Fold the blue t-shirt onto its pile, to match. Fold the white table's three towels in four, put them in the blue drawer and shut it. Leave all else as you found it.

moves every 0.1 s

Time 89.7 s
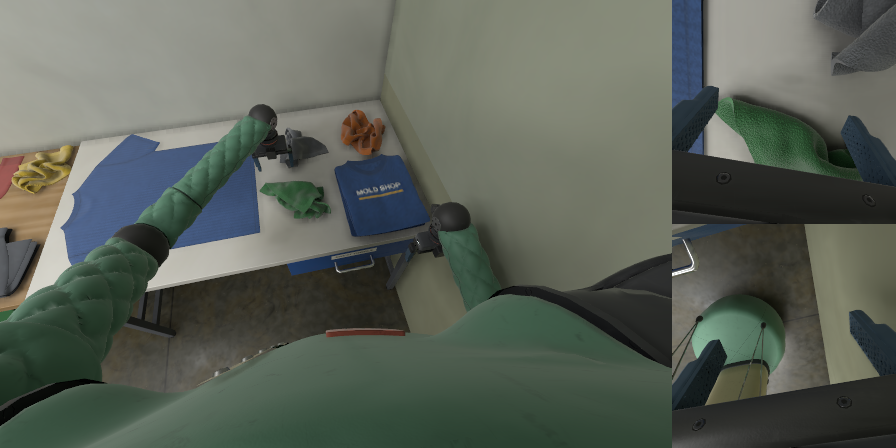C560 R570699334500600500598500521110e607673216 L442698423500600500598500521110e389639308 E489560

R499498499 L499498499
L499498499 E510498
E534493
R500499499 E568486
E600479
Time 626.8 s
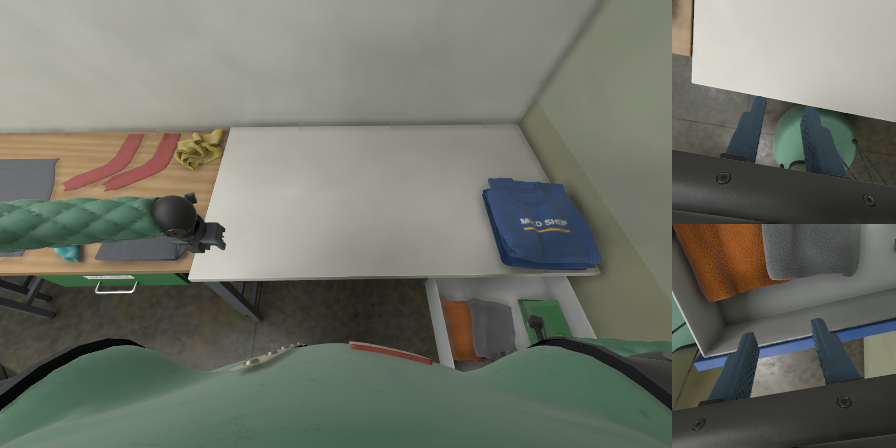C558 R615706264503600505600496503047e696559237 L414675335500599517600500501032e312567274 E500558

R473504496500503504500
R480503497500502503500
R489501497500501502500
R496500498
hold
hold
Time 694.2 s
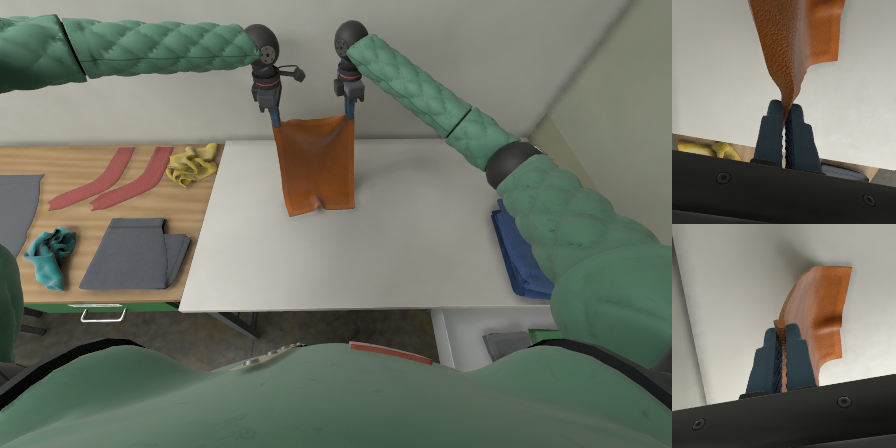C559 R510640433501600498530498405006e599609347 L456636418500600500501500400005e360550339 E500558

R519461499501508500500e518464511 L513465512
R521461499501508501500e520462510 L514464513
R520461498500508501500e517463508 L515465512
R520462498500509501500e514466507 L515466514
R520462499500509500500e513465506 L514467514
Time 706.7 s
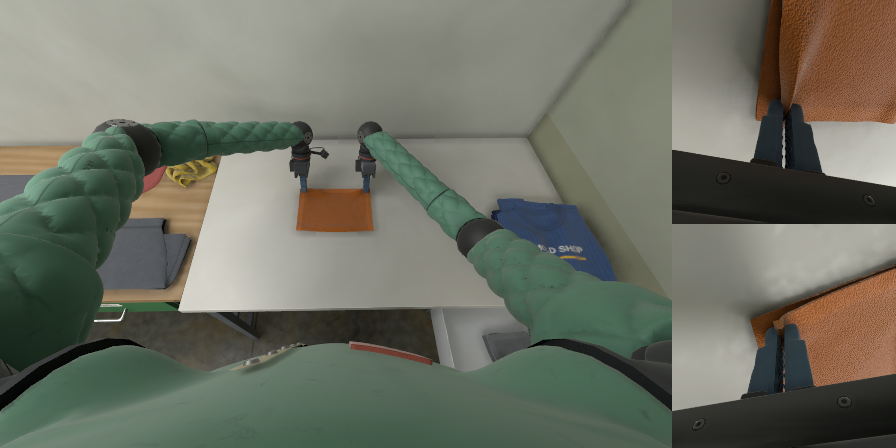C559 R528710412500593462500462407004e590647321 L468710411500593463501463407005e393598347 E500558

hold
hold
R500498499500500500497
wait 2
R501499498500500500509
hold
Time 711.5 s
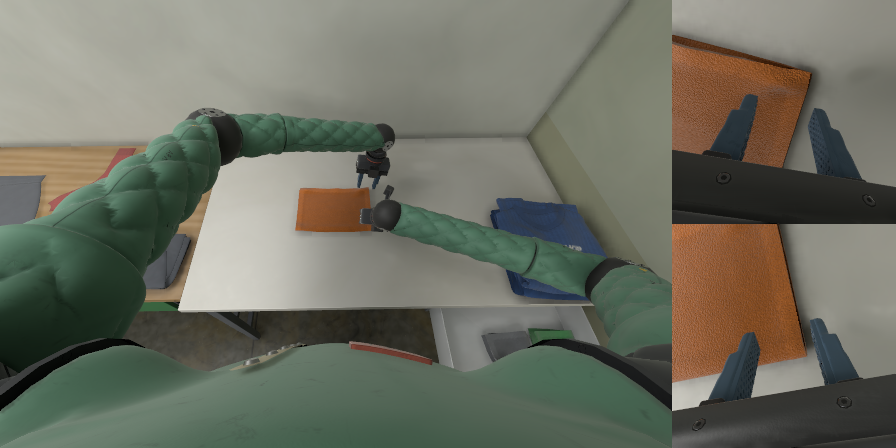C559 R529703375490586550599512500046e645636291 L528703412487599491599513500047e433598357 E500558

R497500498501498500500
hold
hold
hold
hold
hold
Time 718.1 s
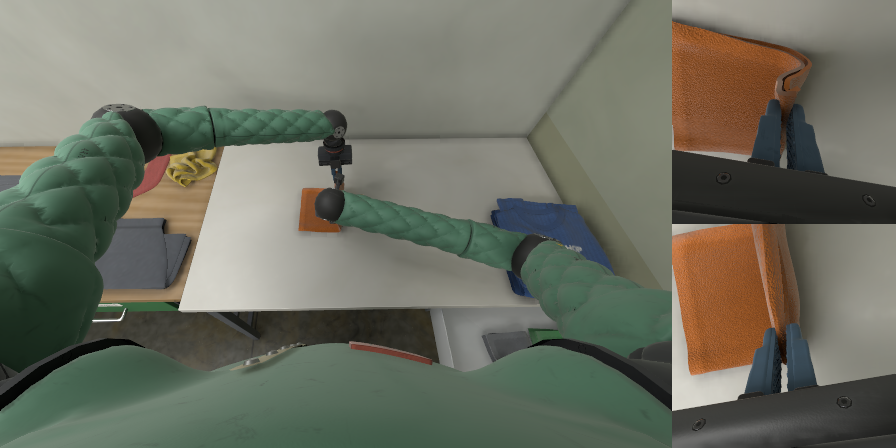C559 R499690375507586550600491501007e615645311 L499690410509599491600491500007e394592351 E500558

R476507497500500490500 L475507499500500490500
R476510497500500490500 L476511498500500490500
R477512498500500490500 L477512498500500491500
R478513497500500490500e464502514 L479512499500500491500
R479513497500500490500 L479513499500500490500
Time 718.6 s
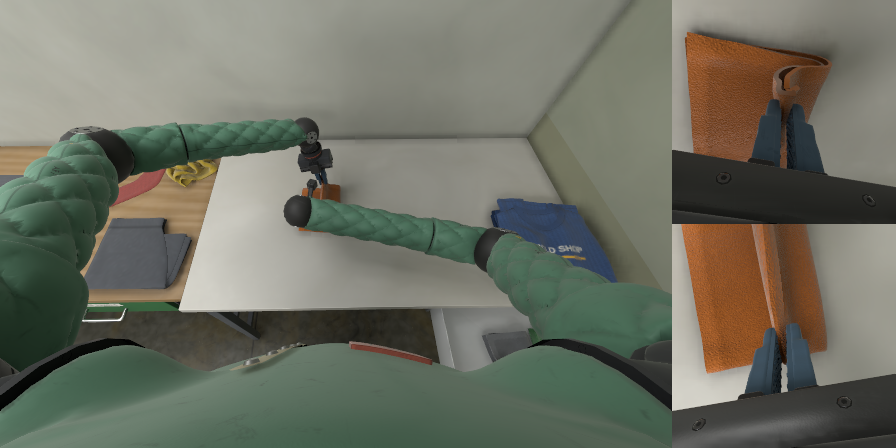C559 R487696375522583550596474501007e597648318 L487696410525596491597475501007e380599341 E500558

R481513497500500490500 L480514499501500490500e486516485
R480515497500500490500 L481515499501500490500e487516485
R481515498500500490500 L482516499500500490500
R483515497499500490500 L483516499500500490500
R488512497499500492500 L487513499500500492500
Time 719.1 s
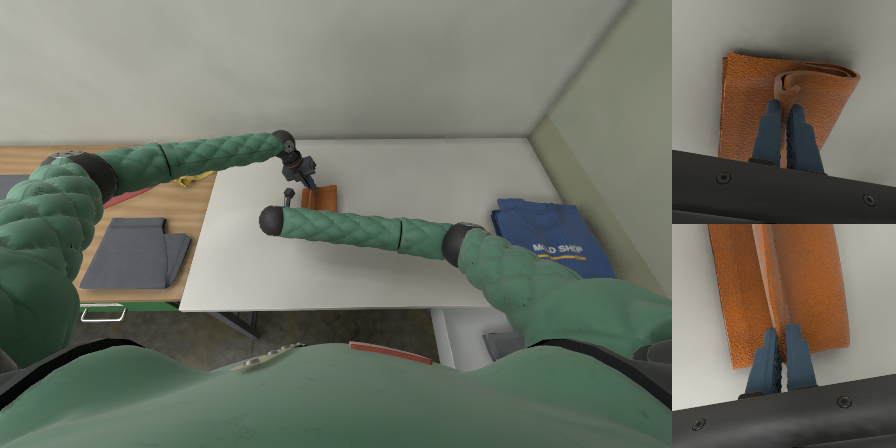C559 R477704374537578550590457501007e580650321 L477704410542591491591458500007e371606332 E500558

R492509497500500495500 L492509499501500494500
R497505498 L497503500
R500502498500500499500
hold
hold
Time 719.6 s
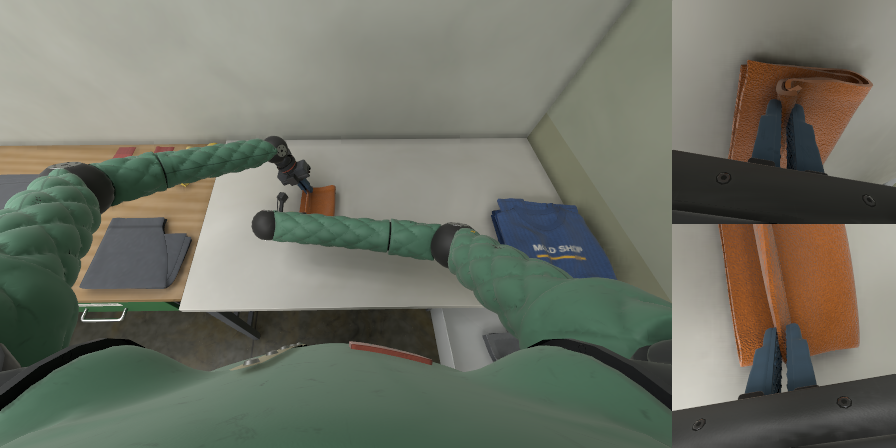C559 R474707374541576551588452501006e575650322 L475707410546588491589454500007e369609329 E500558

R502499499499500500510 L501498500500500500510
hold
hold
R501498498
hold
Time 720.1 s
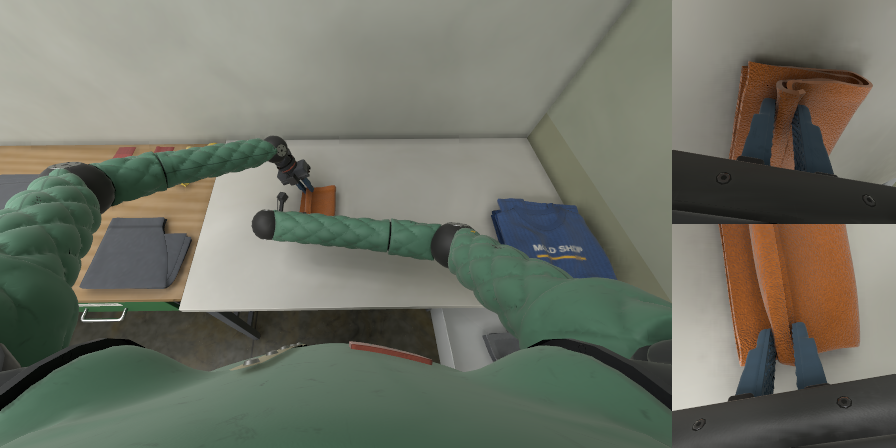C559 R474707374541576550588452501017e575650321 L474707410546588491589454500017e369609329 E500558

hold
hold
hold
R501499499
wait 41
R501499499501500500513 L501498499500500500513
hold
hold
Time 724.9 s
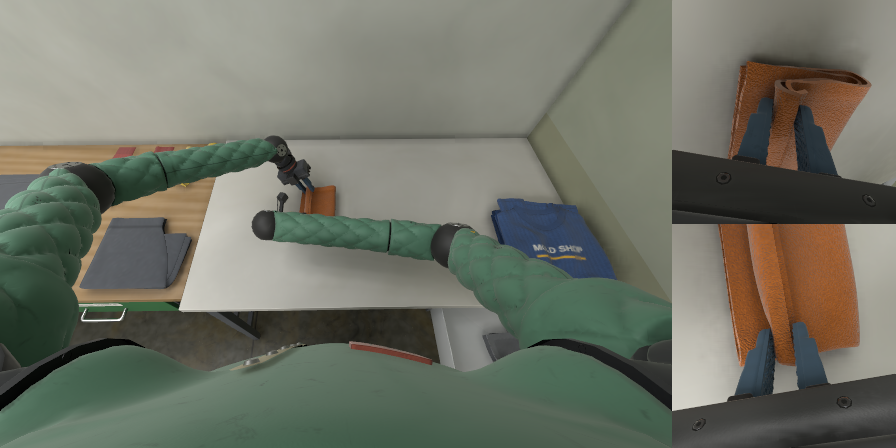C559 R474707374541576551588452501027e575650321 L475707410546588491589453500030e369609329 E500558

R501498499
hold
hold
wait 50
R502499499 L502499498
L503499498
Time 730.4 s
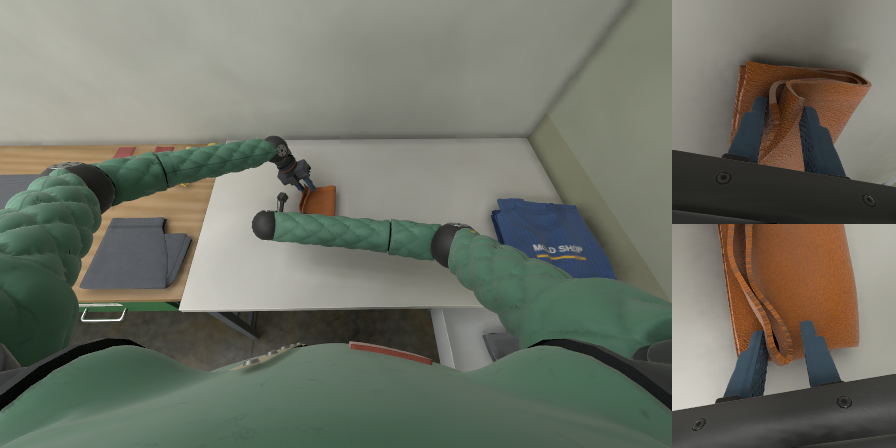C559 R474707374541576551588452501030e575650321 L475707410546588491589453500030e369609329 E500558

R502499499
hold
hold
R497498499500500504500 L497497499500500503500
R493497499500500508500e500500499 L493497499500499507500
R489497499500500512500e502501497 L488496499501499511500
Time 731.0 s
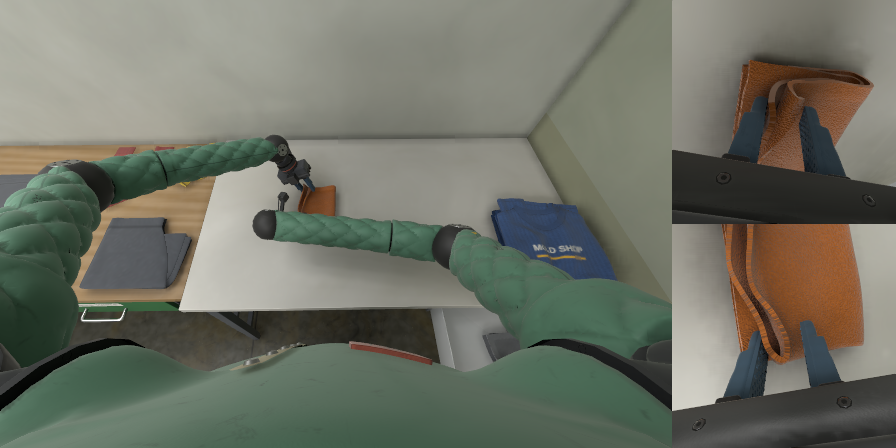C559 R473707374537578550590457501030e576651321 L474707410543590491590457501030e369607330 E500558

R487497500500500515500e504504495 L486498498500500514500
R485499499500500516500e505507492 L485498499500500516500
R485499499500500516500e505507491 L486500498500500516500
R486501499500500517500e506507490 L486501499500500516500
R487501499500500516500 L487502499500500516500
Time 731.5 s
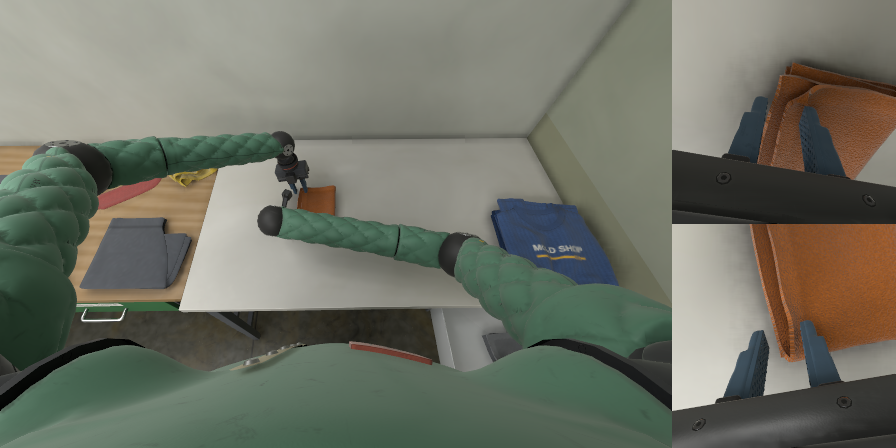C559 R465707374513586550599484500030e580654316 L465708410517598491599483501030e372600336 E500558

R489499499500500514500 L488498499500500515500
R490494499500500511500 L489493499500500512500
R493485499500500507500 L492485499500500507500e506489508
R496480499 L495479499
R499480499 L497479499
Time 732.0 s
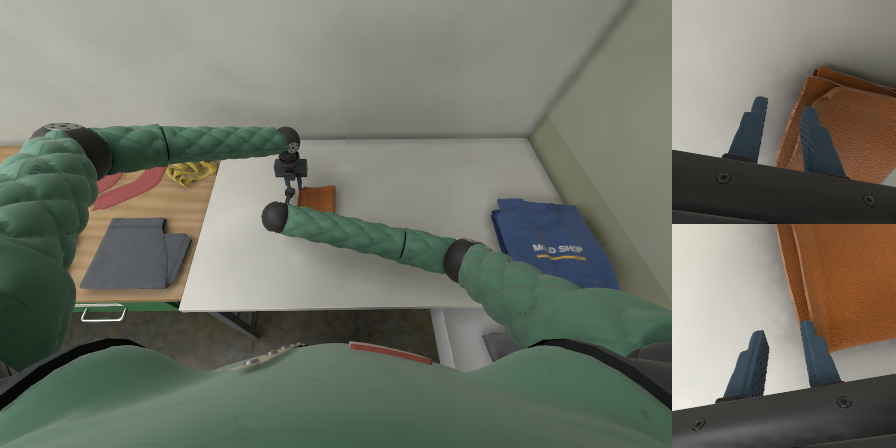C559 R460702374499587549600501500030e582656313 L460703410500600492600500501030e373593340 E500558

R500486499 L499486498
R501491499 L500491499
hold
hold
hold
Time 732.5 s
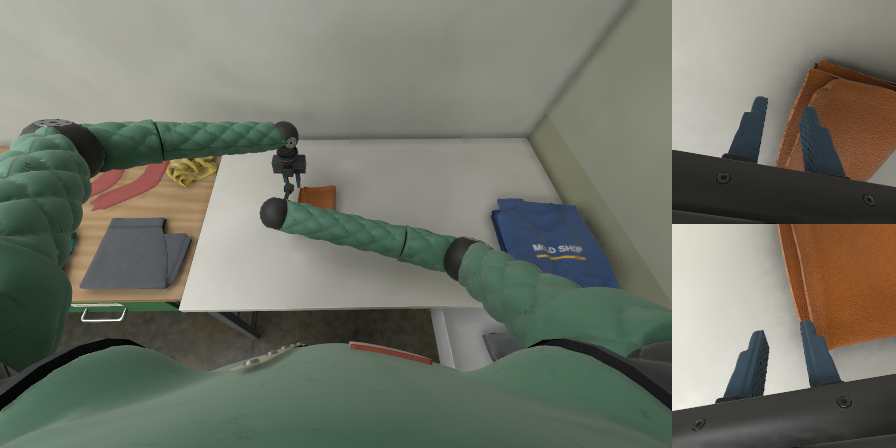C559 R460699374499587549600501500030e582655314 L460700410500600491600500501030e372592339 E500558

R505495500499500500500 L495494497501500500500
R509492501497499501504e507494506 L488488495
R514488502495499502500 L479482492502500500500
R518486503494499502507 L474478489503500500500
R520487504493499503500 L471477486503500500500e474486486
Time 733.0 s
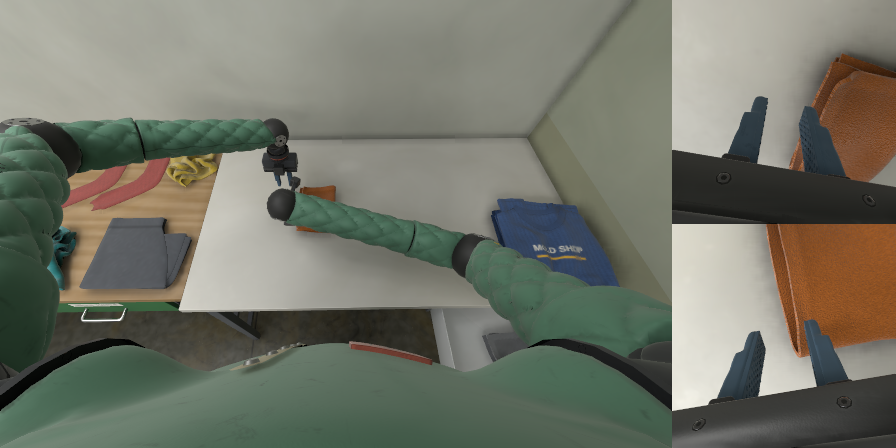C559 R465695375497590544600503501037e588653315 L452693407500600494600500501030e362587334 E500558

R520488505492499503503 L472478485503500500503e476486486
R521490506492498502500 L472479484502500501500
R521492507492498502503 L472480481502500501500
R522496508491499503500 L472482479504500500500
R521497509491499503500 L473483478505500500500
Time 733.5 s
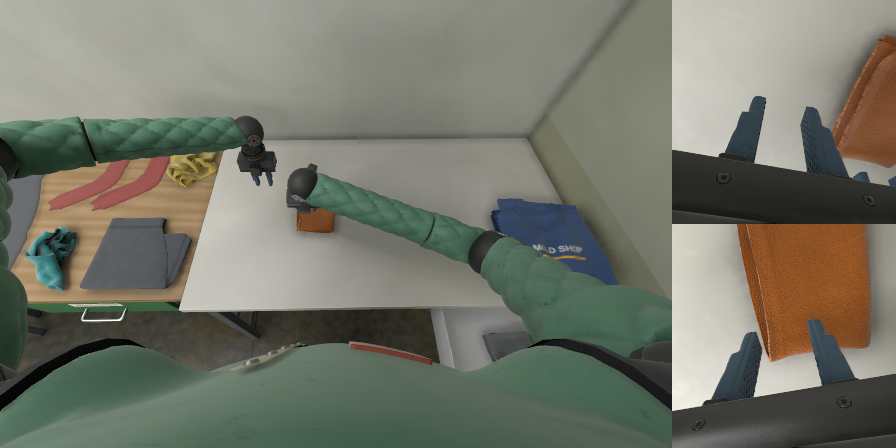C559 R476691379492595529600508503043e597650316 L436683398500600500600500501033e346580323 E500558

R521499509492499503500e512493503 L474484476506501500500
R520501510492500503505e511493503 L476485475507500500500
R520502510492500503500 L477487473507500500500
R520504512492500503500 L477487471507500500500e476490471
R518505512493500503500 L480489471507500500500
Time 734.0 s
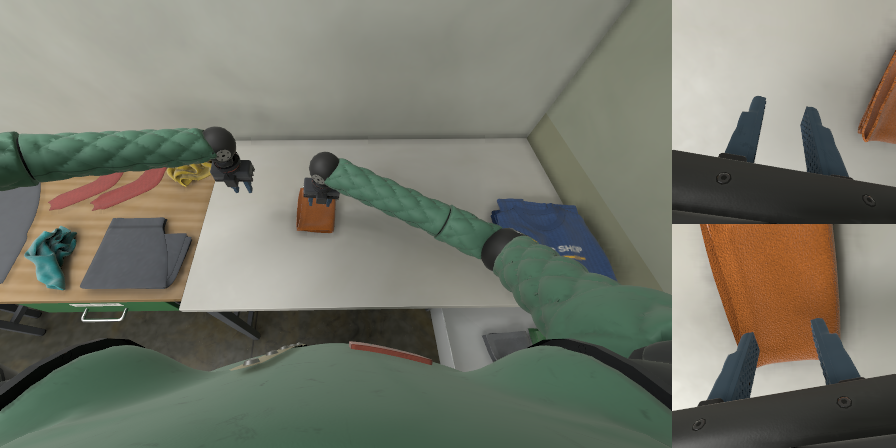C559 R486692385486598515599513503048e604647316 L423676385500599513600500500033e331574306 E500558

R518507512493499503504 L480489469507500500500
R518508513493499503500 L481491467507500500500
R516509512493500503500 L483492468506500500500
R513508510494500502500 L487495473505500501500
R510506507496500501500 L491496480504500500500
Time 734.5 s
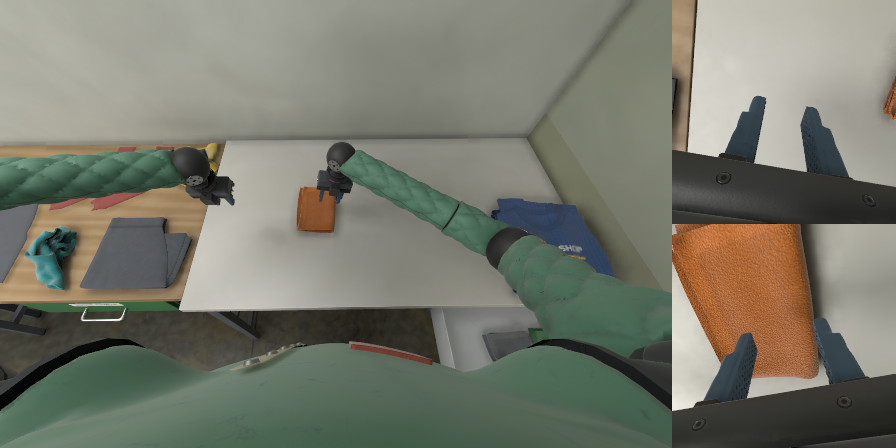C559 R494697392482598502598518501052e607646316 L414672370500597524600500501033e320570288 E500558

R506503504498500501500 L497498489502500500500
hold
L502499499
L501498499
R500499499
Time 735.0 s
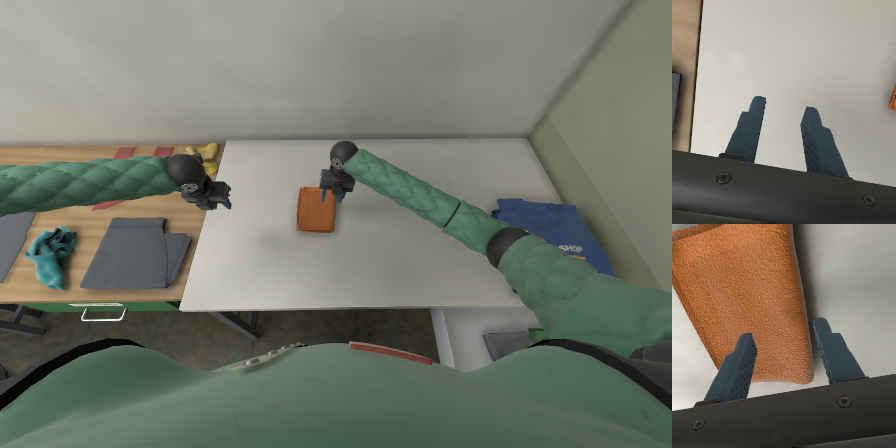C559 R495698393481598500598519501052e607646316 L413672367500597526600500501033e318570284 E500558

R500503499
R500508499
R500514499
R500518499500500499500
R500520499
